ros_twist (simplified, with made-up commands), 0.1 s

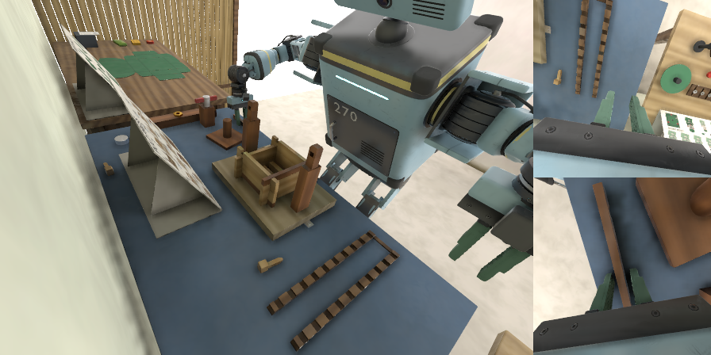R 206 -500 14, -1 20 -98, 100 -1 -1, 28. L 417 403 297, -1 1 -100, -2 100 1, 26. Base. Camera 776 359 567, -51 -57 -65, -80 59 11

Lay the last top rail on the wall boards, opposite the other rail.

right_twist: {linear: {x: 0.000, y: 0.000, z: 0.000}, angular: {x: 0.00, y: 0.00, z: 0.00}}
right_gripper: {position: 0.000}
left_twist: {linear: {x: 0.000, y: 0.000, z: 0.000}, angular: {x: 0.00, y: 0.00, z: 0.00}}
left_gripper: {position: 0.026}
cmd_vel: {linear: {x: 0.000, y: 0.000}, angular: {z: 0.00}}
